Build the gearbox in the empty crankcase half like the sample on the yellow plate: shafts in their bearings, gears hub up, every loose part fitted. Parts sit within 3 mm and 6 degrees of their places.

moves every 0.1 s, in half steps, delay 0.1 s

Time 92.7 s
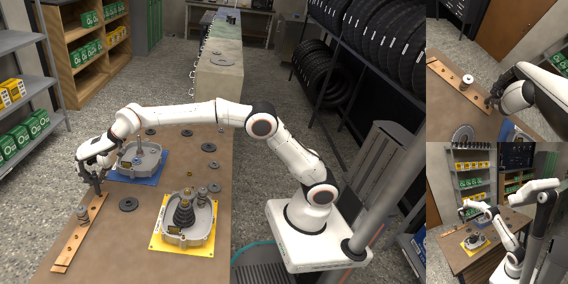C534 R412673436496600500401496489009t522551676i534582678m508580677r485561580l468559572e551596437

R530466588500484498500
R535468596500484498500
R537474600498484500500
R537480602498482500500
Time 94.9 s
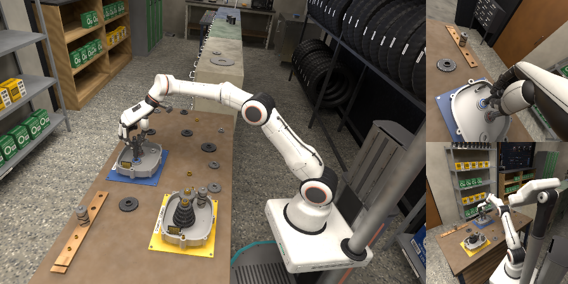C534 R431675493497600498410496456009t522551676i534582678m508580677r485561580l468559572e552603464

hold
R502504500496500496500
R500514502492500494500
R500518502
R502514500
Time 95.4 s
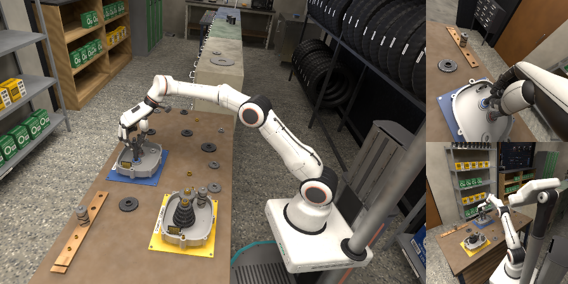C534 R431678493500600494410497456009t522551676i534582678m508580677r485561580l468559572e550607466

R504508498500500500500m500493497
R502508498
R502506498
R502504498
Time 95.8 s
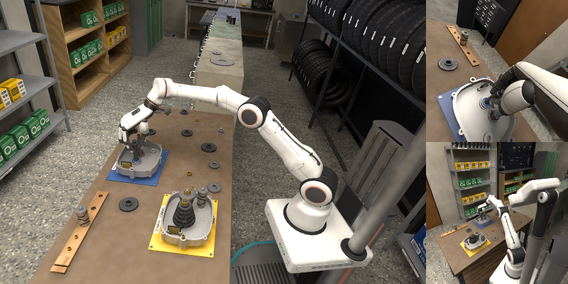C534 R431681493500600494410497456009t522551676i534582678m509580678r485561580l468559572e550608466

hold
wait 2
R502500498t501509497i499494498m500496498
Rt499500500i500499500m500499500
Rt500499500i500501500m500501500
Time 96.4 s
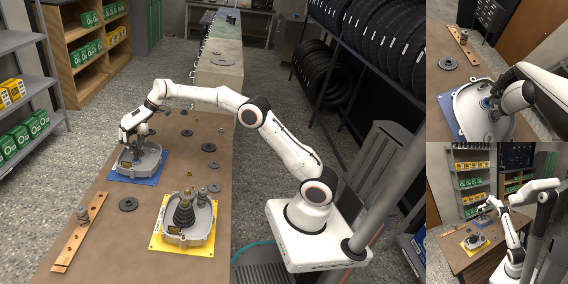C534 R431681493500600494410497456010t522550676i534582678m509580678r485561580l468559572e550608466

Rt500499500i500502500m500502500
Rt500499500i500503500m500503500
Rt500498500i500503500m500503500
Rt500497500i499504500m500504500
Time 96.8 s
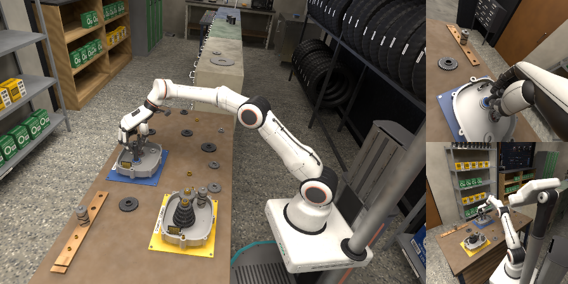C534 R431681493500600494410497456016t522547677i535585678m509583678r485561580l468559572e550608466

Ri500502500
Rt500499500i500502500m500503500r500499502l500499502
Rr500497508l501497507
Ri499500500r500498505l501498505
